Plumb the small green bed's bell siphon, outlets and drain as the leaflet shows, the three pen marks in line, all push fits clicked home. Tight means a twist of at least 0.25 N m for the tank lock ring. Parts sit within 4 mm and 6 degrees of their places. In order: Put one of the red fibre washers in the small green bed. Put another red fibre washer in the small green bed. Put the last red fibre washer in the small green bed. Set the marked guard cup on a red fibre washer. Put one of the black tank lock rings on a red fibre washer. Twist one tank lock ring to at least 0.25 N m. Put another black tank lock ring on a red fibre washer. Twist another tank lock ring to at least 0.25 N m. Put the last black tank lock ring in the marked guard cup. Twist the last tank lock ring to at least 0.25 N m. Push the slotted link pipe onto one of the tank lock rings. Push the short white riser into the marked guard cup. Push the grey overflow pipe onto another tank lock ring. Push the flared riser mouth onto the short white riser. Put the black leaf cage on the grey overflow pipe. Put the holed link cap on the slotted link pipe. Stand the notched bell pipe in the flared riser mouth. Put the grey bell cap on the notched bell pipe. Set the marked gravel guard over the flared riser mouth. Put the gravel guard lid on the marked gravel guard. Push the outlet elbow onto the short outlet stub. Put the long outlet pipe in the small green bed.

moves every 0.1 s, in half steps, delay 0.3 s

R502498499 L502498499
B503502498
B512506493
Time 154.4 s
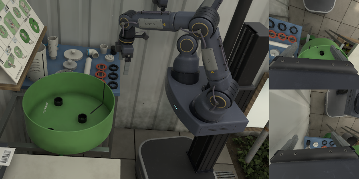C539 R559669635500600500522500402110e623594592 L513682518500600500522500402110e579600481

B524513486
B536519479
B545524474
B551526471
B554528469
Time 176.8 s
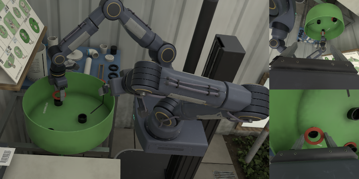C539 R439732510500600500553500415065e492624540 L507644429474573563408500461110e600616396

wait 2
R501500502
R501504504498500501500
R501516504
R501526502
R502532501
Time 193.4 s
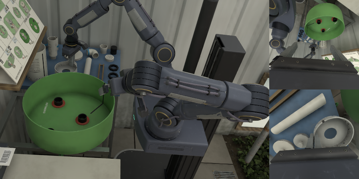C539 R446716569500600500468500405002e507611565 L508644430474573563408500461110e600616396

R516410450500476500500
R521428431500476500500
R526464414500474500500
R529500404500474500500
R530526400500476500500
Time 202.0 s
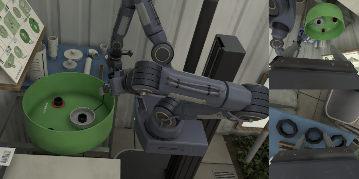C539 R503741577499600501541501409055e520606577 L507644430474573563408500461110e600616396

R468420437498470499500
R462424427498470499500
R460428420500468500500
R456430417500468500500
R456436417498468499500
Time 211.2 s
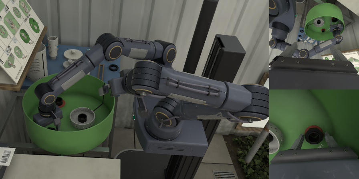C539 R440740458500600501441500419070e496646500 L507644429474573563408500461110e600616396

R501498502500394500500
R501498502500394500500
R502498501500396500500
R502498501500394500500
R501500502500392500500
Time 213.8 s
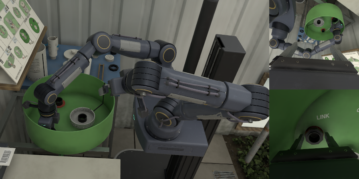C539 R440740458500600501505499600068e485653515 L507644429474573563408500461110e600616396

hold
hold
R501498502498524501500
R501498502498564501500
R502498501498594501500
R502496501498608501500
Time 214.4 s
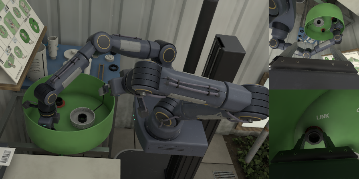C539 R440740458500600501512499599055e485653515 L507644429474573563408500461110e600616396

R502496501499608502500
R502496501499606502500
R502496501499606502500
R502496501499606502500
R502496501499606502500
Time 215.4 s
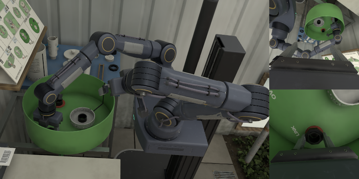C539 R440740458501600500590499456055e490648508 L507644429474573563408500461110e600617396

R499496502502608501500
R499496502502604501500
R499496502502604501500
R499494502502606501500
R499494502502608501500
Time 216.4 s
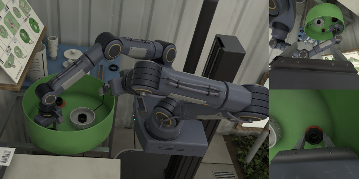C539 R440741458500600500419500442055e496645500 L507644429474573563408500461110e600616396

R501494502500582500500
R501494502500542500500
hold
hold
hold
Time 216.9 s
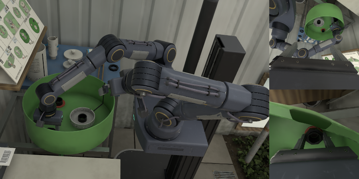C539 R440741458500600500400500506055e499646496 L507644429474573563408500461110e600616396

hold
R501492502
R501490504
hold
hold
R501490504500500500515
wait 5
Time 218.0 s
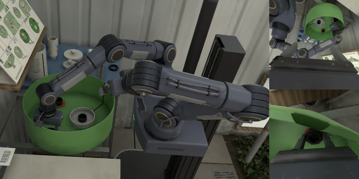C539 R440739458499600500400499506070e499645496 L508644430474573563408500461110e600616396

R503500503501484498500
R503498503501444498500
R502498501500408500500
R502498501499396502500
R502498501500392500500
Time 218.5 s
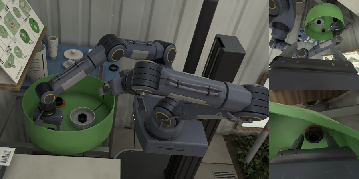C539 R440739458500600500400500496070e498645497 L507644429474573563408500461110e600616396

R501498502500394500500
R501498502500394500500
R501498502500394500500
R501498502500392500500
R502498501500396500500
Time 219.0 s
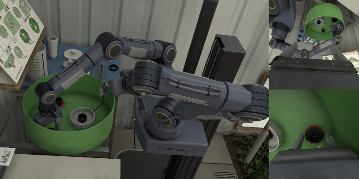C539 R440739458500600500454500411070e495645501 L507644429474573563408500461110e600616396

R502498501500394500500
R502498501500394500500
R501498502500394500500
R501498502500394500500
R501498502500392500500
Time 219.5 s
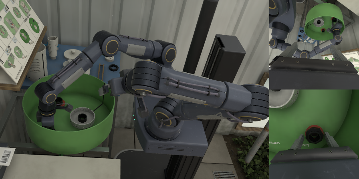C539 R440739458500600500549500413070e492646506 L507644429474573563408500461110e600616396

R501498502500392500500
R504498501500394500500
R504500501500394500500
R502500501500394500500
R501498502500394500500
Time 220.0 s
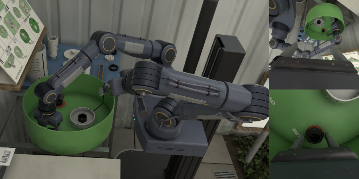C539 R440739458500600500600500492070e489648510 L507644429474573563408500461110e600616396

R501498502500394500500
R501498502500392500500
R502498501500394500500
R499498502500392500500
R501498502500410500500
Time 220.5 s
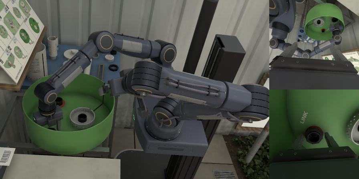C539 R440740458500600500570500572070e487650513 L507644429474573563408500461110e600616396

R501498502500450500500
hold
hold
hold
hold
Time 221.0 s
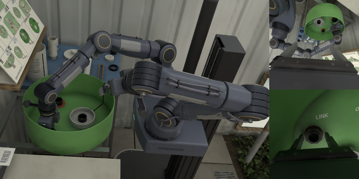C539 R440739458500600501505499600070e485652515 L507644429474573563408500461110e600616396

R502500501
R502502501
hold
hold
R501498502500500500472
hold
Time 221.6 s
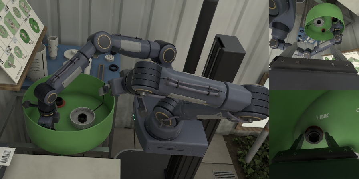C539 R440740458500600501505499600070e485652515 L507644429474573563408500461110e600616396

hold
hold
hold
hold
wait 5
R503498503499532502500
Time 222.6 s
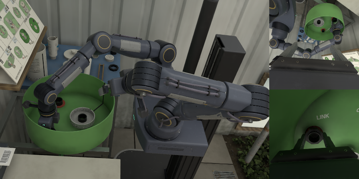C539 R440740458500600500505500600055e485652515 L507644429474573563408500461110e600616396

R503498503499574502500
R503498503500600500500
R503498503499606502500e504494493
R503498503499608502500
R501498502499610502500
R501498502499606502500
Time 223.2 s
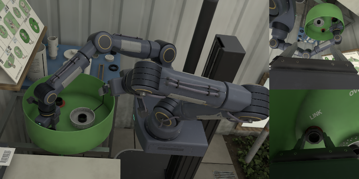C539 R440740458500600500563500578055e486651513 L507644429474573563408500461110e600617396

R501498502499606502500
R501498502499606502500
R501498502499608502500
R501498502500608500500
R501498502500606500500
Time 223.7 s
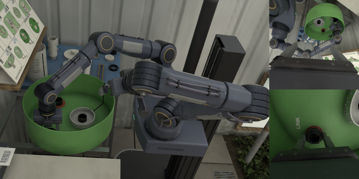C539 R440740458500600500600500490055e489648510 L507644429474573563408500461110e600617396

R501498502502606501500
R501498502502606501500
R501496502502606501500
R501496502502606501500
R501496502502606501500
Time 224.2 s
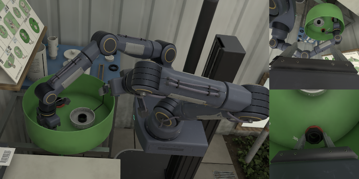C539 R440740458500600500546500411055e492647506 L508644429474573563408500461110e600617396

R501496504502604501500
R501496504502606501500
R501496504500608500500
R501496504500606500500
R501496504500606500500
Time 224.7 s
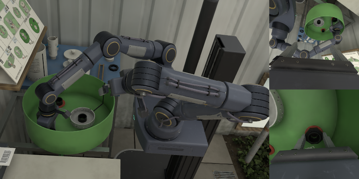C539 R440740458500600500452500412055e495645502 L507644429474573563408500461110e600617396

R501496504500606500500
R501496504500606500500
R501496504500574500500
R501496504500532500500
hold
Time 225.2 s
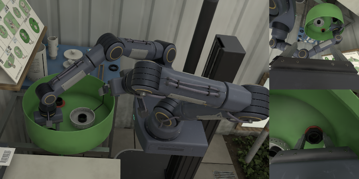C539 R440740458500600500400500491055e498645497 L507644429474573563408500461110e600617396

hold
R501496504500500500515
hold
hold
R503496503
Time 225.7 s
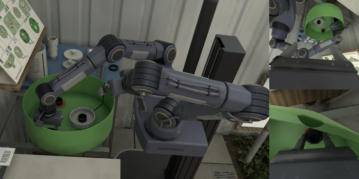C539 R440740458500600500400500506055e499646496 L507644429474573563408500461110e600617396

R504498501501486498500
R502498501500446500500
R502500501500412500500
R502498501500396500500
R502498501500394500500
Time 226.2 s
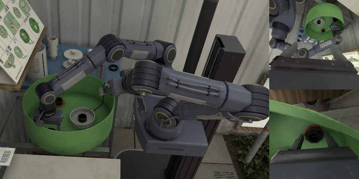C539 R440740458500600500402500480070e498646497 L507644429474573563408500461110e600617396

R501498502500394500500
R501498502500392500500
R501498502500392500500
R501498502500394500500
R502498501500394500500
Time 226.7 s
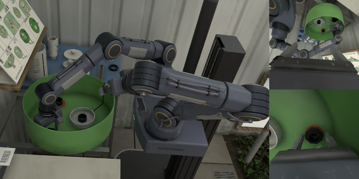C539 R440740458500600500453500412070e495646501 L507644429474573563408500461110e600617396

R501498502500394500500
R502498501500392500500
R502498501500394500500
R502498501500394500500
R503498503500392500500
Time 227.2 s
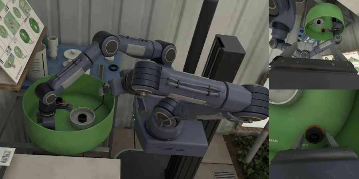C539 R440740458500600500555500417070e492646506 L507644429474573563408500461110e600617396

R503498503500396500500
R501498502500396500500
R501500502500394500500
R502500501500392500500
R502498501500394500500
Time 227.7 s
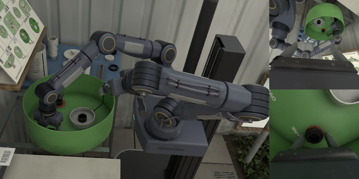C539 R440740458500600500599500489070e489648510 L508644429474573563408500461110e600617396

R501498502500394500500
R501498502500394500500
R502498501500392500500
R502498501500396500500
R501498502500406500500
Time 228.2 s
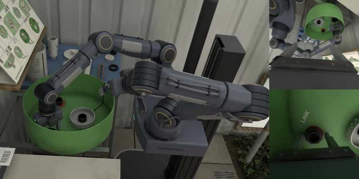C539 R440740458500600500563500578070e487651513 L507644429474573563408500461110e600617396

R501498502499444502500
hold
hold
R501498502500502500472
hold
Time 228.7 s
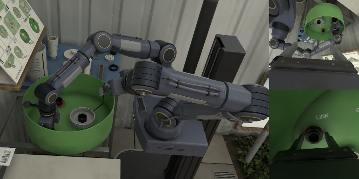C539 R440740458499600500505500600070e485652515 L507644429474573563408500461110e600617396

hold
hold
hold
hold
hold
R501498502500532500500
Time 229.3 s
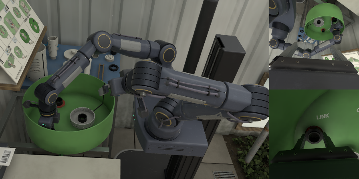C539 R440740458499600500506500600055e485652515 L507644429474573563408500461110e600617396

R501498502500574500500
R501498502500602500500
R501498502500608500500
R501498502500608500500e504498493
R501498502500606500500
R501498502498608499500
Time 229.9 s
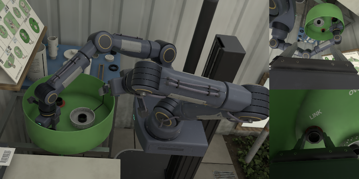C539 R440740458500600500558500582055e487650513 L508644429474573563408500461110e600617396

R501498502500610500500
R501498502500608500500
R501498502500608500500
R501498502499608502500
R501498502499608502500
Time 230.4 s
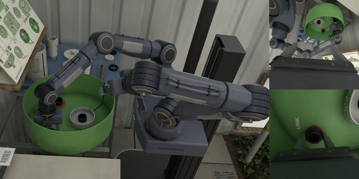C539 R440740458500600500599500486055e489649510 L508644429474573563408500461110e600616396

R501498502499608502500
R501496502499608502500
R501496502499608502500
R501496502499608502500
R501496502499608502500
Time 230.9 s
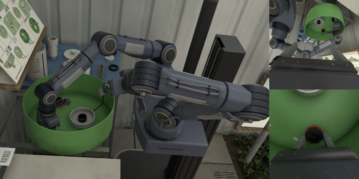C539 R440740458500600500542500409055e492647506 L507644429474573563408500461110e600616396

R501496502499608502500
R501496502502608501500
R501496502502608501500
R501496504502606501500
R501496504502608501500
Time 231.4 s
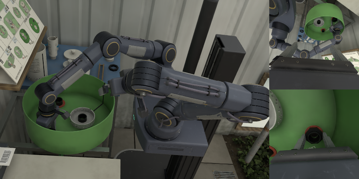C539 R440740458500600500455500411055e495646501 L507644429474573563408500461110e600616396

R501496504502610501500
R501496504502608501500
R501496502502576501500
R501496502502536501500
hold
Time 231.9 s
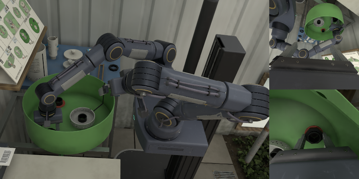C539 R440740458500600500400500499055e498646497 L508644429474573563408500461110e600616396

hold
R501496502500508500500
hold
R501496502500508500515
hold
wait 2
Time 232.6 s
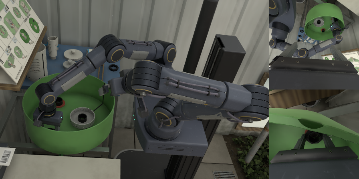C539 R440740458500600500401500511055e499646496 L507644429474573563408500461110e600616396

R503498503
hold
R503492503500500500504
R508470510500498500500
R516444523500492500500
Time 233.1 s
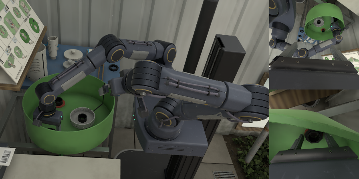C539 R440740458500600500401500514070e499646496 L507644429474573563408500461110e600616396

R528426541500482500500
R538422556500474500500
R544424566500472500500
R547428569500472500500
R551432572500470500500
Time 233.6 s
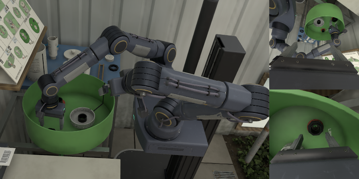C539 R444728464500600500400500505074e504629502 L507644429474573563408500461110e600616396

R551438576501470498500
R554444583501470498500
R557454586502470501500
R558464589502470501500
R560470589501470498500
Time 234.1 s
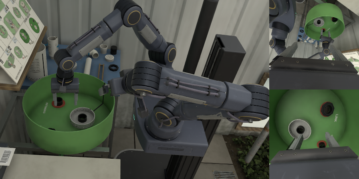C539 R457710483500600499402500478074e515608520 L508644429474573563408500462110e600616396

R561478594501470498500
R561484594500472500500
R561490594502472501500
R563496594502470499500
R561502594501470498500
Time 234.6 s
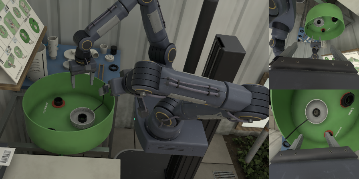C539 R472702507500600500412499452074e528596541 L507644429474573563408500462110e600616396

R559506593501472498500
R562512592501472498500
R560522589500470500500
R556536584502470501500
R553552579502470501500
